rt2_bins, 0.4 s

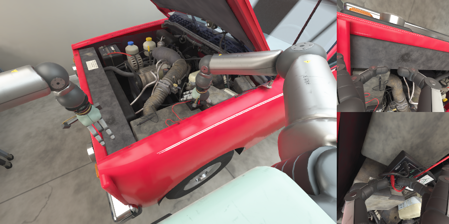R 608 -464 1045, 24 -22 -95, 75 66 4, 17, tips 0 -18 129, 23 102 129, 0 16 131, -23 103 129. L 617 88 1129, 26 -5 -96, 94 23 24, 18, tips 0 19 129, 23 -103 129, 0 -17 131, -23 -103 129. Base. Head -25 48. Camera 128 -35 1646, 60 -28 -74, -42 -91 0

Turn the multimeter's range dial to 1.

0 125 131 151 128 128 128 223 128 128 128 128 128 128 128 128 128 128 128 128 128 128 128 128 128 128 219 128 128 128 128 128 128 128 128 128 128 128 128 128 128 128 128 128
